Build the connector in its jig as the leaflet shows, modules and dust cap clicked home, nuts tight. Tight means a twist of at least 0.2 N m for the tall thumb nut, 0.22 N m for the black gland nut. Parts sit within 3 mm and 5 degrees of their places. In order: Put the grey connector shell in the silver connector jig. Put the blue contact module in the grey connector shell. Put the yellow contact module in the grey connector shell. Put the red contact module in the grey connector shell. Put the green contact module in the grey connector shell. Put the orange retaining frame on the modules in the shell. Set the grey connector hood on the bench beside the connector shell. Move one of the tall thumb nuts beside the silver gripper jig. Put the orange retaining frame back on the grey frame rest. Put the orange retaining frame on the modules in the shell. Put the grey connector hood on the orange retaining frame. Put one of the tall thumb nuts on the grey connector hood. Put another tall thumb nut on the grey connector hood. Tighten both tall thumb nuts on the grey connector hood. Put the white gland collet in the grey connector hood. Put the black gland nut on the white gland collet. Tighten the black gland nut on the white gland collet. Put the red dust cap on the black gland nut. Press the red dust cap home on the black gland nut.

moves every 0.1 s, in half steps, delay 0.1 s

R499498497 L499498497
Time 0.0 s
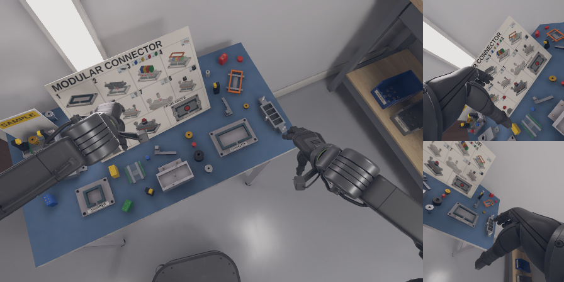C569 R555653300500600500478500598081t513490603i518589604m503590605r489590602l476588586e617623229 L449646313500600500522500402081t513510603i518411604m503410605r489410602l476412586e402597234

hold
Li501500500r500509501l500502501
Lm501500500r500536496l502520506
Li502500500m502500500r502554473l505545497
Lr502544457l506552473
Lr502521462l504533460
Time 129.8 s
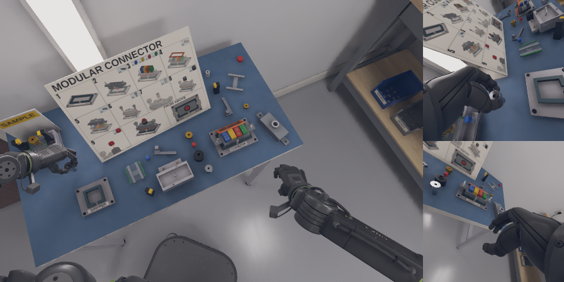C569 R554683287500600500496500600030t513518604i520561605m505560605r492534556l482533551e608617214 L397698301506599488446493416016t513476604i520449605m505445605r492464547l482465543e363622222

L501520496
hold
hold
hold
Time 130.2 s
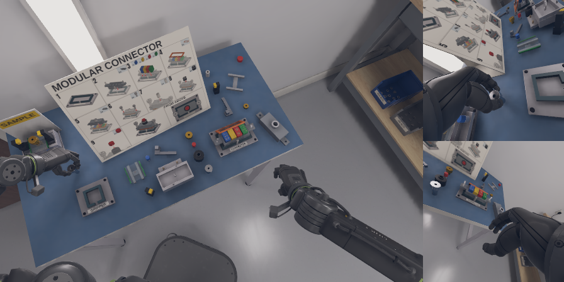C569 R554683287500600500496500600030t513518604i520561605m505560605r492534556l482533551e608617214 L397701301506599488446493416016t513476604i520449605m505445605r492464547l482465543e362623224

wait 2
L501502498
L501506498498500499500
L501508498
L501506498
L499504497
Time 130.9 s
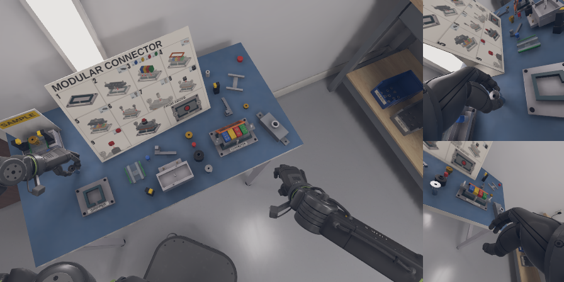C569 R554683287500600500496500600030t513518604i520561605m505560605r492534556l482533551e608617214 L397702301506599487446492416016t513476604i520449605m505445605r492464547l482465543e362623225

hold
L501500498
L501500498t500489497i499504499m500507497
Lt500496499i500501500m500502499
L501500498t500501500i500499500m500499500
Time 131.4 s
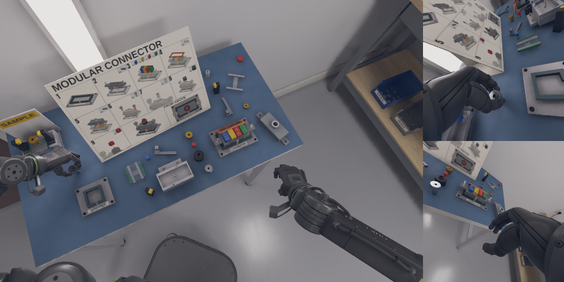C569 R554683287500600500496500600030t513518604i520561605m505560605r492534556l482533551e608617214 L397703301506599487446492416017t513476604i520449605m505445605r492464547l482465543e362623225

Lt500501500i500499500m500499500
Lt500502500i500498500m500498500
Lt500502500i500497500m500498500
Lt500505500i500493500m500495500r500501501l500500501
Lt500507500i500490500m500493500
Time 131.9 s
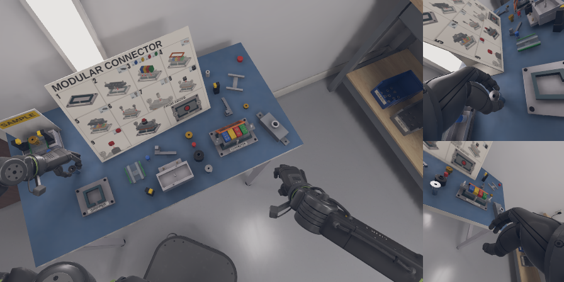C569 R554683287500600500496500600030t513518604i520561605m505560605r492534556l482533551e608617214 L397703301506599487446492416023t513479604i520446605m505442605r492464547l482465543e362623225

Lr500502505l500502504
Lt500503500r500501503l500501503
Lr500501503l501501505
Lr500501504
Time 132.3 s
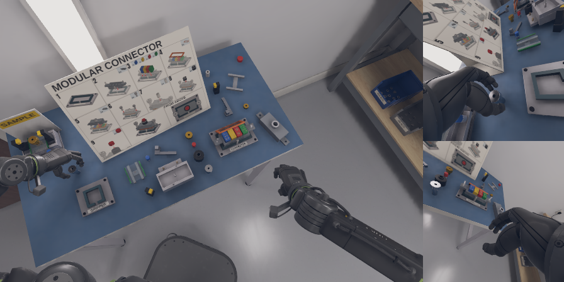C569 R554683287500600500496500600030t513518604i520561605m505560605r492534556l482533551e608617214 L397703301506599487446492416037t513485604i520437605m505436605r492466551l481466546e362623225

Ll501501503
L501492496r500500503l500500501
L501486496l500500501
L501476496
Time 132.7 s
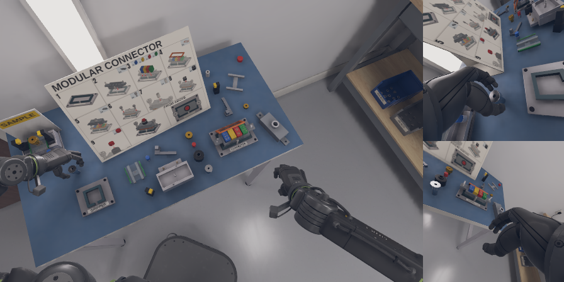C569 R554683287500600500496500600030t513518604i520561605m505560605r492534556l482533551e608617214 L397703301506599487446492416037t513486604i520437605m505436605r492466555l482467549e362623225

L501470498r500500501
L501464498
L501462498e500502481
L501468498e501502485
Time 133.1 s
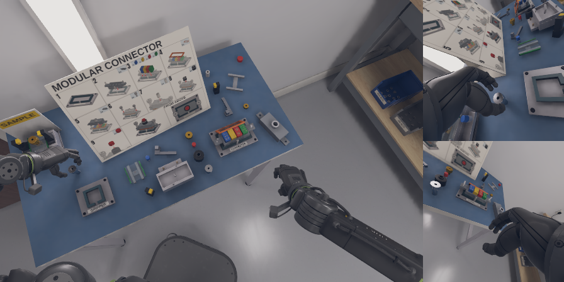C569 R554683287500600500496500600030t513518604i520561605m505560605r492534556l482533551e608617214 L397698301506599487446492416037t513486604i520437605m505436605r492466556l482467550e362622223

L501478498
L501488498
hold
hold
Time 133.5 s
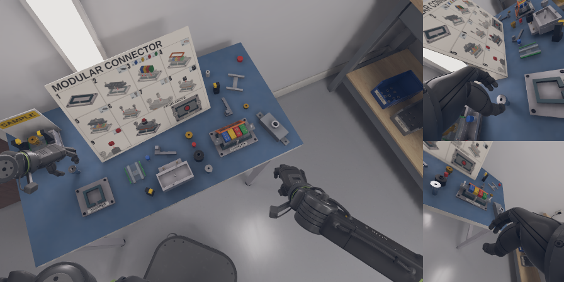C569 R554683287500600500496500600030t513518604i520561605m505560605r492534556l482533551e608617214 L397694301506599487446492416037t513486604i520437605m505436605r492466556l482467550e363622221

hold
R515492499500498500500t500494500i500506500m500507500 L501478496t500505500i499494500m500495500
R534488499500494500500t500489500i500511500m500512500 L505454497501502498500t500511500i499488500m500489500
R563486500502488501500 L520428496501510496500t500511500m500489500
R585490498500482500500i500506500 L542418495499518496500m500493500
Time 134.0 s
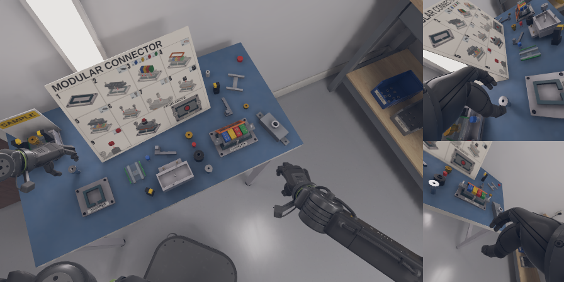C569 R557681287500600500494500600045t513511604i520568605m505568605r492534556l482533551e609617212 L397690301506599487445492417051t513492605i520428605m505429605r492466556l482467550e363622220

R601494499500478500500e517504434 L571432494497528495500
R609498502500474500500e512504443 L594456495496534494500
R606500503502474501500 L609480496496538492500
R598500503502476501500 L615494495496538492500
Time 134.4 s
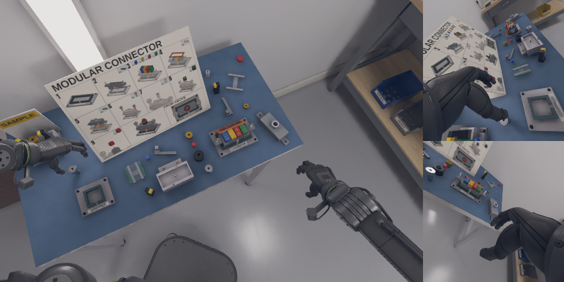C569 R573681288500600499480501598052t513507604i520572605m505572605r492534556l482533551e612618202 L409680300507599485432493427060t513497604i519425605m505424605r492466556l482467550e363622222

R584500500501480498500 L616498494494538492500
R570502498501484498500 L616498492494538492500
R555508499501488498500 L616498492494538492500
R540510500 L616498494496538492500
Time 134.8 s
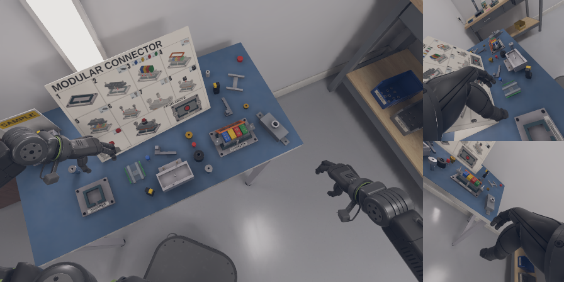C569 R588681288500600500469500595052t513507604i520572605m505572605r492534556l482533551e613621196 L429679299507598480417494444060t513497604i519425605m505424605r492466556l482467550e363624235

R523508499 L616500494494538494500
L618500494494538494500
L618500494494538494500
L616498492494538494500
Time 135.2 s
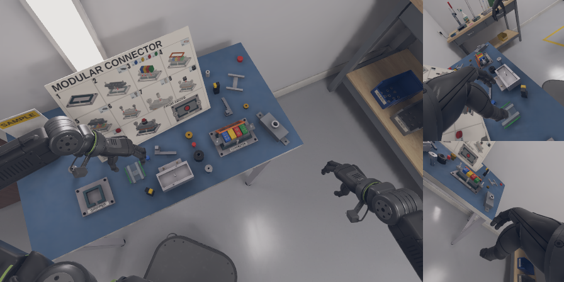C569 R592683288500600500467500594052t513507604i520572605m505572605r492534556l482533551e613622195 L449679299505597475407495465060t513497604i519425605m505424605r492466556l482467550e367629253

L616498492494538494500e568532613
L618498492494538494500e578526610
R499500497 L618498494493538496500
L618500494493538496500
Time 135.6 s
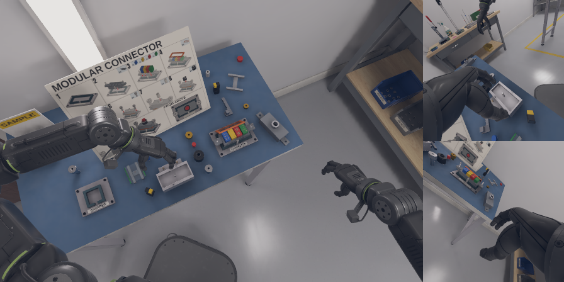C569 R592682288500600500467500595052t513507604i520572605m505572605r492534556l482533551e613622195 L469679298501595470401497487060t513497604i519425605m505424605r492466556l482467550e378635273

L616500494492538498500
L616500494492536498500
L616498492492536498500
L618498492494536498500e630514566
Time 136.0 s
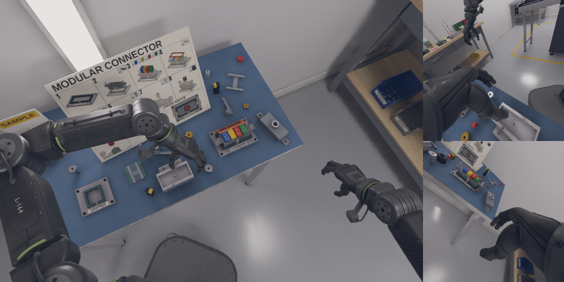C569 R592683288500600500467500595052t513507604i520572605m505572605r492534556l482533551e613622195 L489679297495594465400498510060t513497604i519425605m505424605r492466556l482467550e396640289

L616498492494534498500e634512554
L610500492494532498500e631506543
L597502494496524499500e613506528
L582504495498516499500
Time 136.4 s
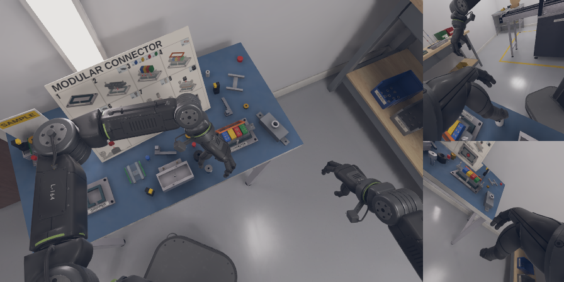C569 R592683288500600500467500595052t513507604i520572605m505572605r492534556l482533551e613622195 L508679296488592463405499530060t513497604i519425605m505424605r492466556l482467550e418642299

L563508495
L544510495501504498500
L524510497
hold
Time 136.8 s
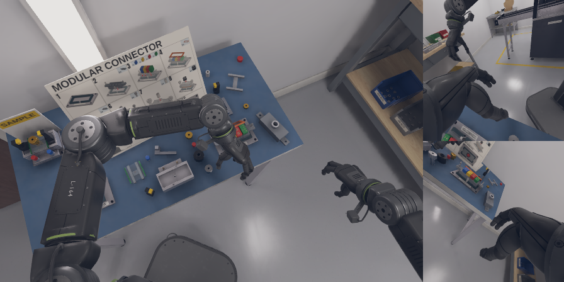C569 R592683288500600500467500595052t513507604i520572605m505572605r492534556l482533551e613622195 L519681295486592463406500535060t513497604i519425605m505424605r492466556l482467550e432643302

hold
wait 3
L496498499
R496498499 L494498500
hold
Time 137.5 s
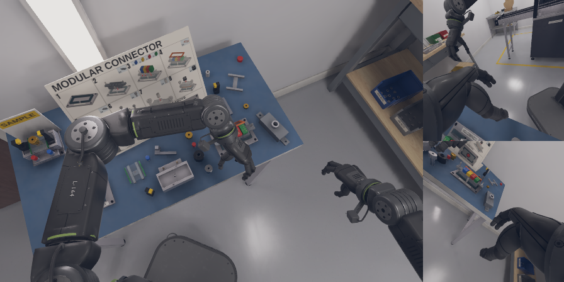C569 R592683288500600500467500595052t513507604i520572605m505572605r492534556l482533551e613622195 L520681295486592463406500535060t513497604i519425605m505424605r492466556l482467550e434644302

L494500500
L496500499
hold
hold
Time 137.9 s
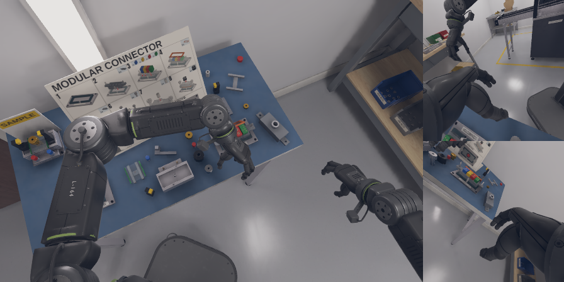C569 R592683288500600500467500595052t513507604i520572605m505572605r492534556l482533551e613622195 L519681296486592463406500535060t513497604i519425605m505424605r492466556l482467550e433644302

B501499501
B503494508
R498498499 B508486518
B513477529
B518469540
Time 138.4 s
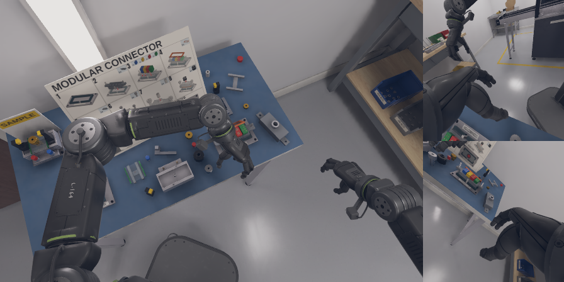C569 R591682291500600500465500594052t513507604i520572605m505572605r492534556l482533551e616622199 L519681297488592463405500533060t513497604i519425605m505424605r492466556l482467550e434644301

B522463550
B526457557
B530452564
B533447570
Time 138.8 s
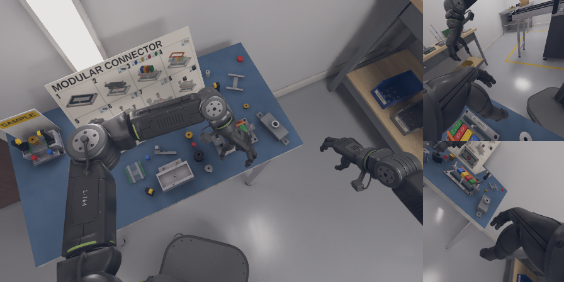C569 R594683310500600500452500588052t513507604i520572605m505572605r492534556l482533551e631622222 L522681305493592462402500519060t513497604i519425605m505424605r492466556l482467550e436644296

B535444575
B536443577
B537442578
B537442578
